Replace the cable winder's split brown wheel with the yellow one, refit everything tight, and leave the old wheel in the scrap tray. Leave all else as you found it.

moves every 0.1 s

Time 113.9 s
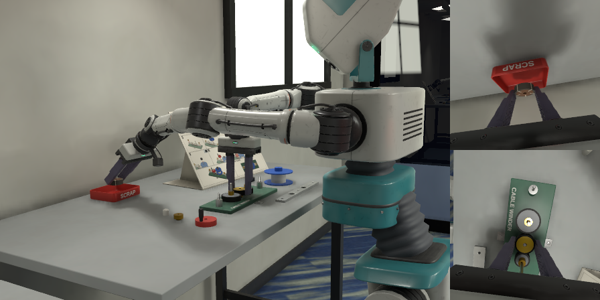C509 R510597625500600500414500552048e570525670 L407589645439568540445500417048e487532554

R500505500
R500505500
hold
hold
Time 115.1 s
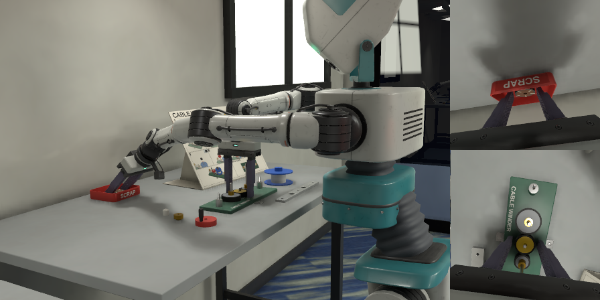C509 R510599625500600500414500552064e570526670 L408599646439568540445500417058e488537556

L500491500
R500498500 L500482500
R500490500 L501477497499498499500
R500480500 L504477493498495497487
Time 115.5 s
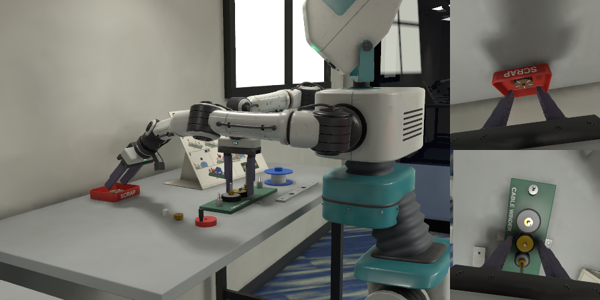C509 R510596625500600500414500552064e570525670 L408592645439569538447500415058e487534555

R500467500 L512480484497491495500
R501456501 L519486474496487493500
R506453503 L522491469496485491500
R514458506500500500488 L524495468496485490500
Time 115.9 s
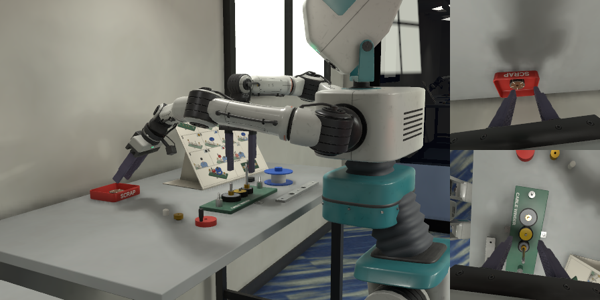C509 R512577626500600500414500552064e572517670 L416586634441578523464500407045e486525551

R527471513 L526498468496485490500
R540484520e532489527 L526500467497485490500e499485488
R546496523e538495531 L526500468497485490500
R548506524e540502530 L526500468498485490500
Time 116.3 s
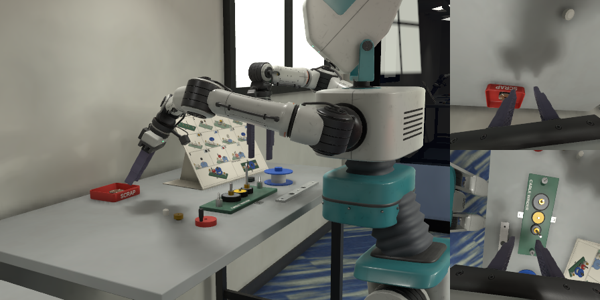C509 R527571633499600500414499552052e585512680 L426585621448585509483500401045e486518545

R547514523 L527502468499485489500
R546520522 L527503468499485489500
R544525521 L527503469500485489500
R541530520 L527504470500484489500
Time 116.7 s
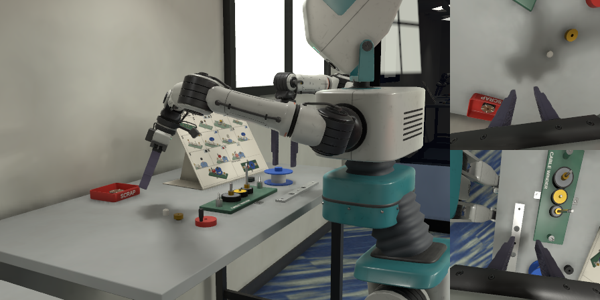C509 R549581644499600500414499552052e604518692 L439586606463593497508501400045e484516537

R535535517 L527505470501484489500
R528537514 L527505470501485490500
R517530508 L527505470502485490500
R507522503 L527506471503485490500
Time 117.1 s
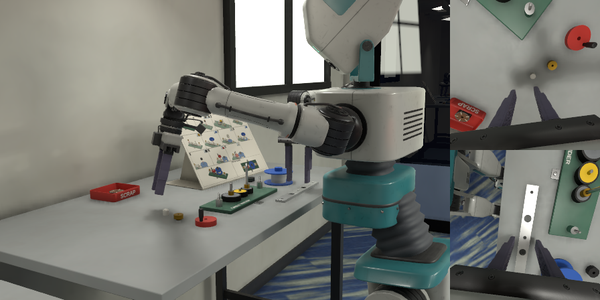C509 R559595649499600500414499552052e617526697 L451588593478597494531501405045e483516526

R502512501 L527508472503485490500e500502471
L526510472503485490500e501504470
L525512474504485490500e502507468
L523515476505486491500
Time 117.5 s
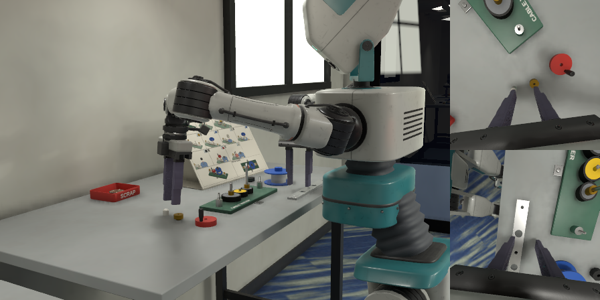C509 R560597649500600500414500552052e618528697 L461592582492600496550500413045e484518512

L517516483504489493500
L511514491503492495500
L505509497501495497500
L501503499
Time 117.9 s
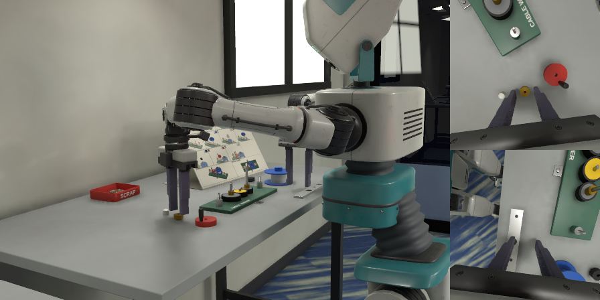C509 R560597649500600500414500552052e618528697 L467598577500600500561500421045e484522504

hold
hold
R507498505
R517496512
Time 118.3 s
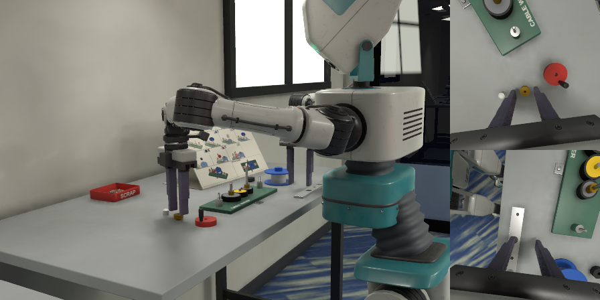C509 R562596651500600500414500552052e619528698 L466598577500600500561500421045e484522505

R527495519
R533496523e547502500
R528502519e540502498
R518507512e526504498
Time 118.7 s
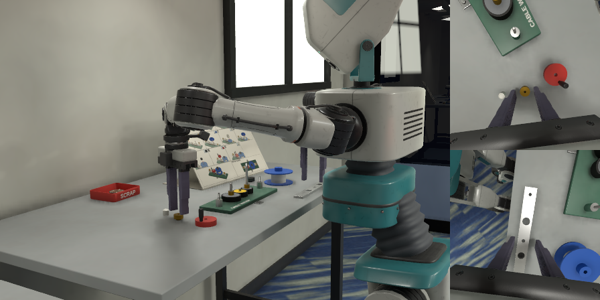C509 R574596659499600500414499552052e638529698 L467598577500600500561500421045e484522505

R508505506500500499500e510504499
hold
hold
hold
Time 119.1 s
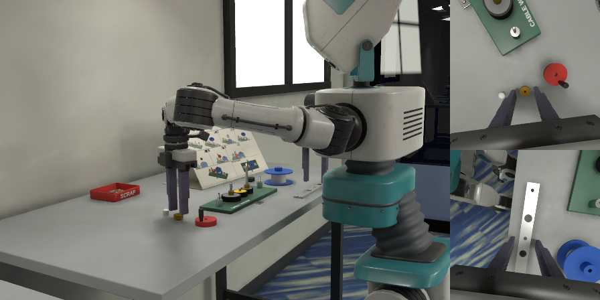C509 R575597660500600500414500552052e640530698 L466598577500600500561500421045e484522505

R500507500
R500513500
R500513500
R500511500
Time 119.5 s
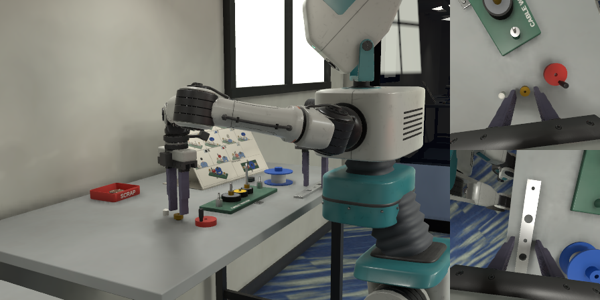C509 R575602660500600500414500552052e640532698 L466598577500600500561500421045e484522505

hold
R500502500
hold
R500500500500500500460
R500500500500500500460
R500500500500500500460
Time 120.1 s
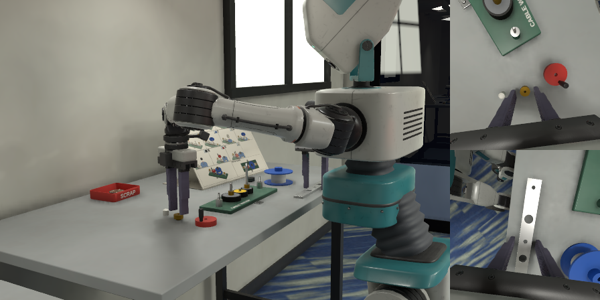C509 R575603660500600500414500552052e640532698 L466598577500600500561500421045e484522505

hold
R500500500500500500460
R500500500500500500490
R500500500500500500490
R500500500500500500490
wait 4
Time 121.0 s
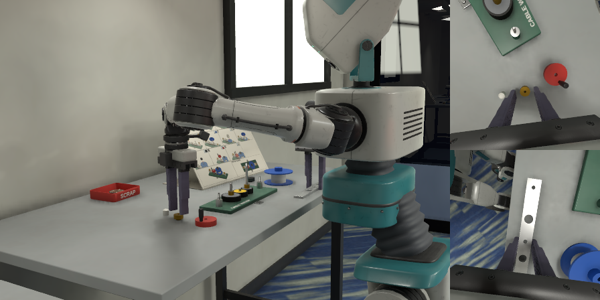C509 R575603660500600500414500552032e640532698 L466598577500600500561500421045e484522505

R499490500 L500500500500478500500
R498479499 L500500500500458500500
R490467495 L500500500500469500500
R481459490
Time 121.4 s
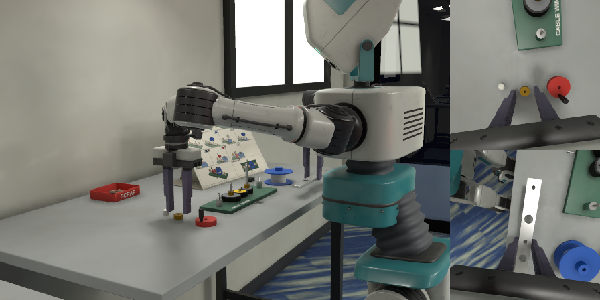C509 R572592659500600500414500552032e638529698 L466597577500600500587500452045e484522505

R471459485e462474498
R464464481
R460470478
R457475477
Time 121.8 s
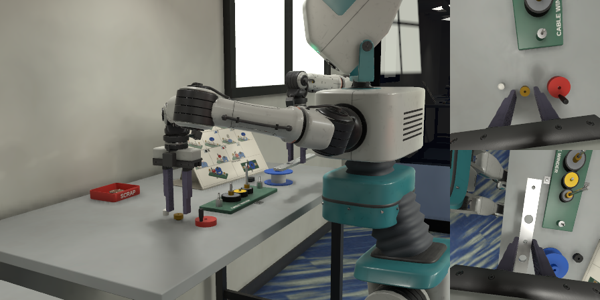C509 R556577650501600500414501552032e618519696 L466598577500600499587500451045e484522505

R455479476
R454482475
R453485475
R452488475e456488473
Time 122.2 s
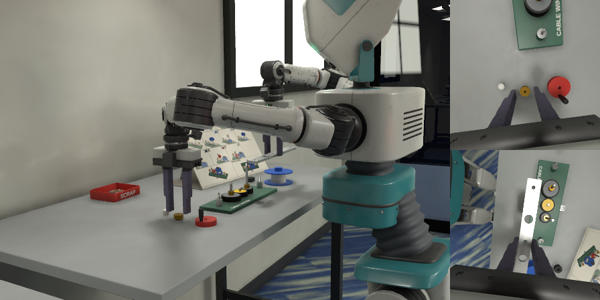C509 R535569639501600500414501552032e596513687 L466598577500600499587500451045e484522505

R451492475e458490470
R452496475
R455503477
R462509481
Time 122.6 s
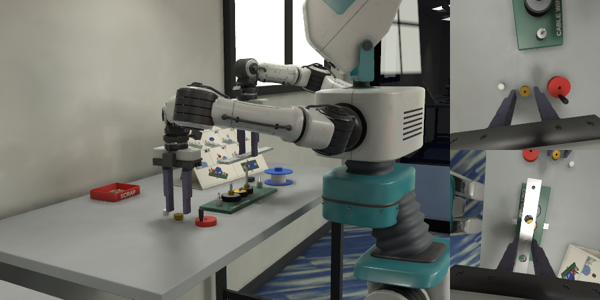C509 R515569628501600500414501552032e577510673 L466598577500600499587500451045e484522505

R476518489
R490526496
R497531501
R500532501
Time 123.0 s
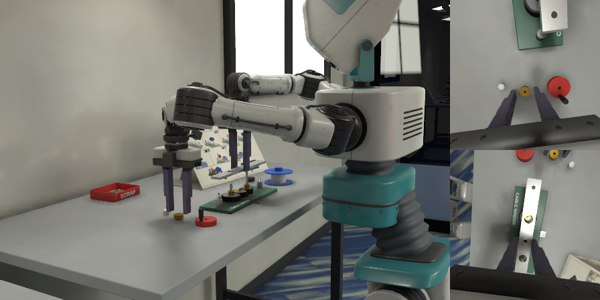C509 R511579626500600500414500552032e572516669 L466598577500600499587500451045e484522505

R500528501
R500521501
R500511500
R500503500
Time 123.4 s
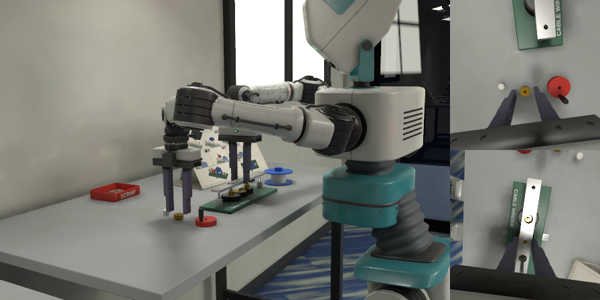C509 R511588626500600500414500552032e571520670 L466598577500600500587500451045e484522505

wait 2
R501500500
R501501500
R500502500
R500504500
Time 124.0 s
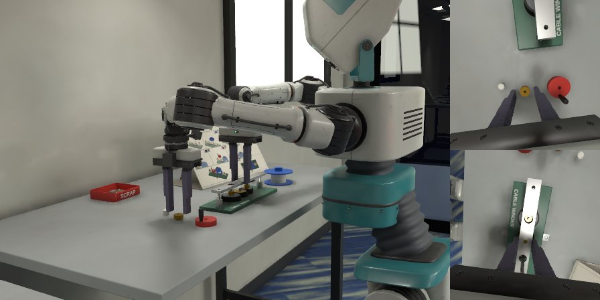C509 R511589626500600500414500552032e571521671 L466598577500600500587500451045e484522505

R500505500
R500505500
R500504500
R500504500
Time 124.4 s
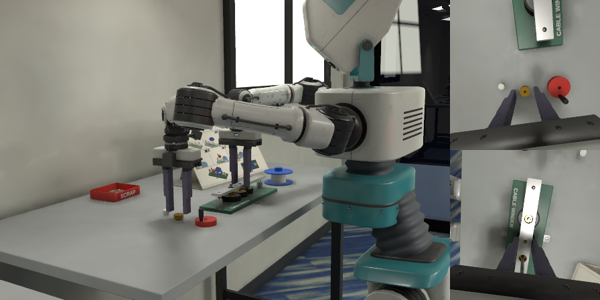C509 R511591626500600500414500552032e571522671 L466598577500600500587500451045e484522505

R500504500
R500505500
R500505500
R500505500
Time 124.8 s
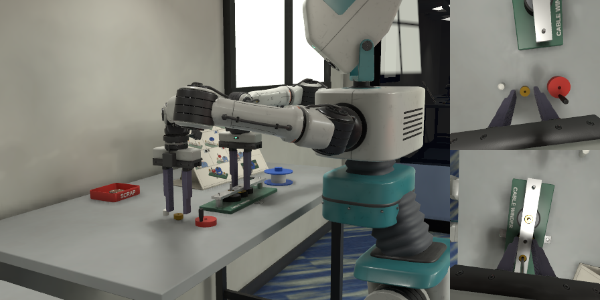C509 R511594626500600500414500552032e571523671 L466598577500600500587500451045e484522505

R500503500
R500501500
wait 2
R500501500500501500516
hold
R500501500500500500500
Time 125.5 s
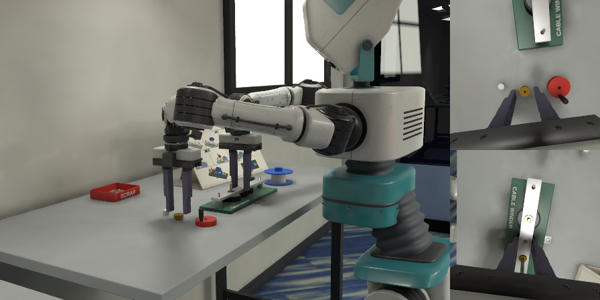C509 R511595626500600500415500552032e571523671 L466598577500600500587500451045e484522505

hold
hold
hold
R501495500
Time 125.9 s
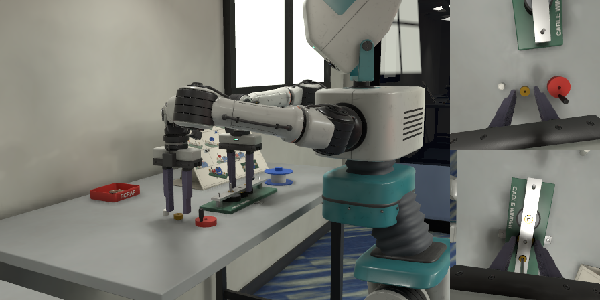C509 R511595626500600500415500552048e571523671 L466598577500600500587500451045e484522505

R501488500500499500500
R503483507500496500500
R507482518500491500500
R512484529500486500500
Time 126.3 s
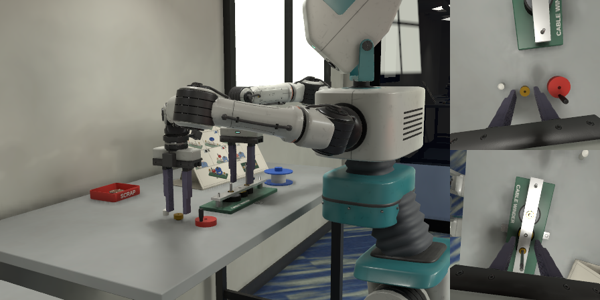C509 R512588630500600500411500546048e574521673 L466598577500600500587500451045e484522505

R516489537500484500500
R518492542500483499500
R518494543500482499500e529500522
R519496543500482500500e531500521
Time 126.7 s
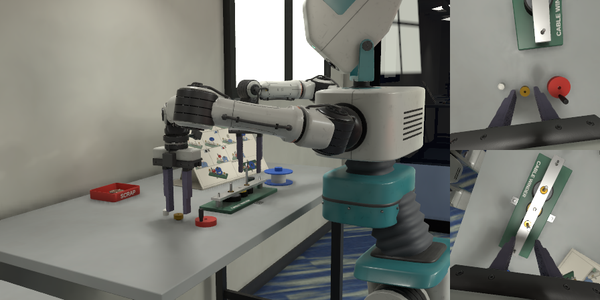C509 R520584647500600500402500521048e586520684 L466598577500600500587500451045e484522505

R519498543500482500500
R519499543501482499500
R518500543501482499500
R518500543500482500500
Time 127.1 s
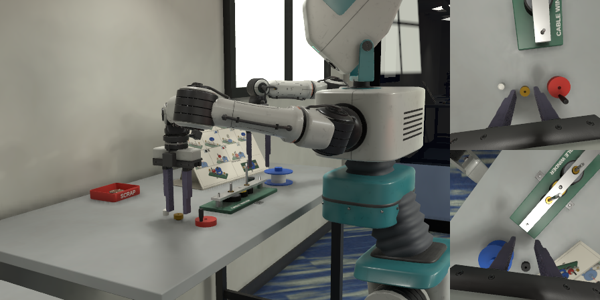C509 R527584664500600500400500497048e599522691 L466598577500600500587500451045e484522505

R519501543500482500500
R519503543501482500500
R518504543501482499500
R518504543500481499500
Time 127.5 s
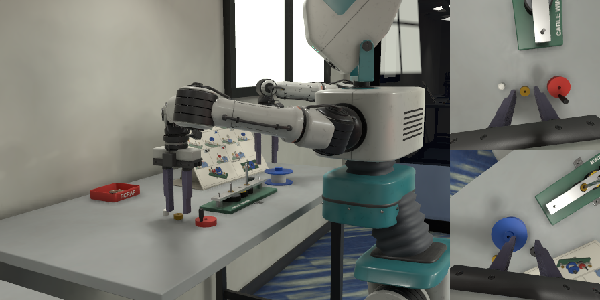C509 R537585686500600500406500467048e611525696 L466598577500600500587500451045e484522505

R518505543500481500500e522504505
R518507543501482500500e520504504
R518510542501482500500e516504503
R516514537500483500500
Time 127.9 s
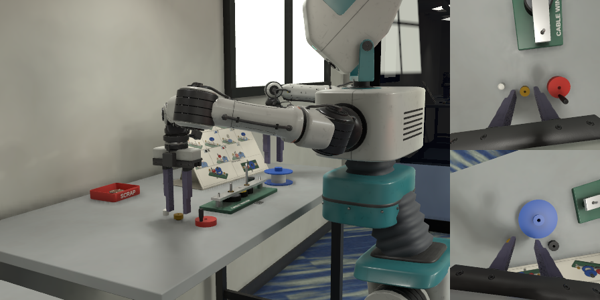C509 R545588705500600499419500442048e619528698 L466598577500600500587500451045e484522505

R513517531501485500500
R509519521501489500500
R504519509501494500500
R501515502
